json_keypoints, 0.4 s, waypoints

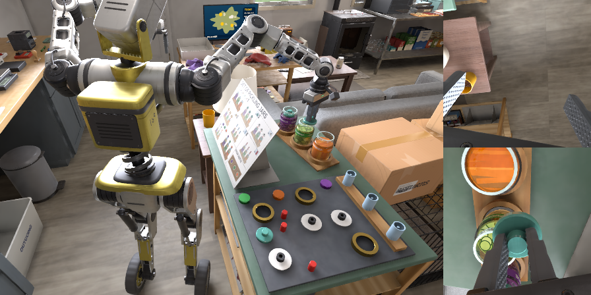R 292 -614 970, -1 0 -100, -71 71 0, 21. L 478 86 1156, 0 0 -100, 0 100 0, 110. Base. Camera -659 -343 1530, 78 8 -62, 11 -99 1
{"right": {"points": [293.4, -614.0, 1089.7, 306.9, -628.6, 969.6, 278.1, -599.8, 969.8]}, "left": {"points": [477.4, 85.9, 1275.5, 477.5, 151.0, 1155.6, 477.6, 21.0, 1155.5]}, "base": [0.0, 0.0, 0.000]}

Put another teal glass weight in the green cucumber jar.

{"right": {"points": [349.3, -617.2, 1088.2, 356.5, -624.2, 968.2, 342.4, -610.0, 968.2]}, "left": {"points": [477.4, 86.0, 1275.5, 477.5, 151.0, 1155.5, 477.6, 21.0, 1155.5]}}
